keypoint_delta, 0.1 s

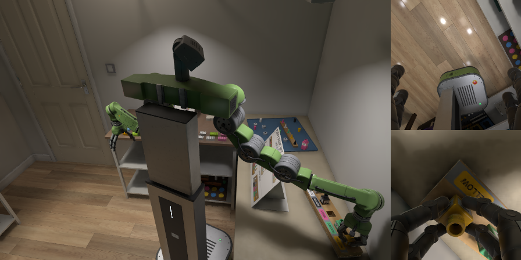R 618 993 622, 0 100 0, -72 0 69, 15, tips 19 -16 145, 18 15 146, -18 15 146, -18 -15 146. L -527 895 1285, 0 100 0, 72 0 69, 126, tips 18 74 147, 18 -74 147, -18 -74 147, -18 74 147. Base. Camera 1061, -3 54 84, 100 5 0

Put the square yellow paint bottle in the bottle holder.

R500500500512499489488499512t500493501i500509500m500509500r500491500 L500500500499501500499501500 B500500500
